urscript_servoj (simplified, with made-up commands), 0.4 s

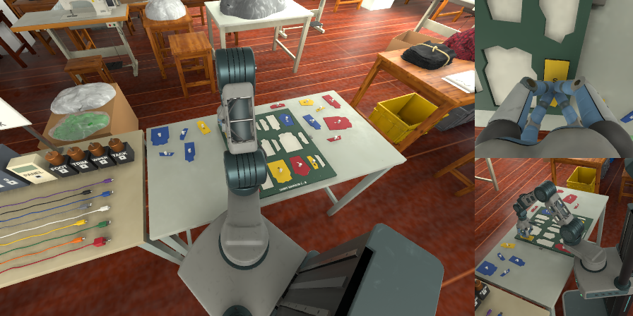R joints 48 -9 32 104 0 44 -59, 480 -371 36, 0 0 -100, 94 34 0, 5, tips 0 -10 156, 12 0 157, 0 14 157, -12 0 156. Torso joints 580. Base. Head -48 54. Camera -11 108 722, 39 -44 -81, -74 -67 0
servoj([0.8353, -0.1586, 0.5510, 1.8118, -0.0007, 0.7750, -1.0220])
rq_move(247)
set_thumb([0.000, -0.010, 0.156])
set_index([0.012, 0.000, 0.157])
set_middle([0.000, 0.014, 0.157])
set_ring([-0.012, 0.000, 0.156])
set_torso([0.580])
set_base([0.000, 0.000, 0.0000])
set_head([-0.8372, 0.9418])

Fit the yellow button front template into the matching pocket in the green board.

servoj([0.8351, -0.1581, 0.5624, 1.8125, -0.0006, 0.7623, -1.0222])
rq_move(255)
set_thumb([0.000, -0.005, 0.154])
set_index([0.004, 0.000, 0.153])
set_middle([0.000, 0.005, 0.153])
set_ring([-0.004, 0.000, 0.152])
set_base([0.000, 0.000, -0.0006])
